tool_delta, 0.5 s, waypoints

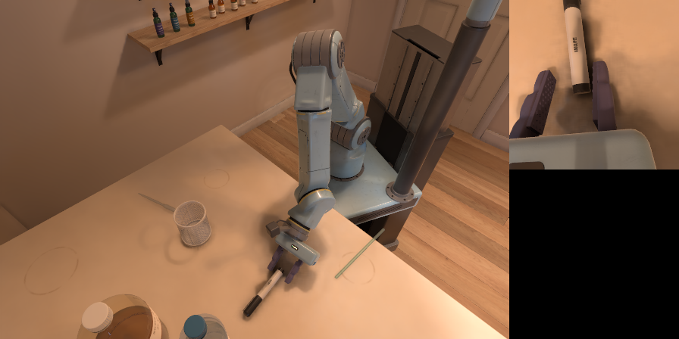R 7 697 334, -54 55 -64, -76 -1 65, 40. Base. Camera 718, -4 72 69, 100 6 0

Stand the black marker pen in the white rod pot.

R492500505 B500500500
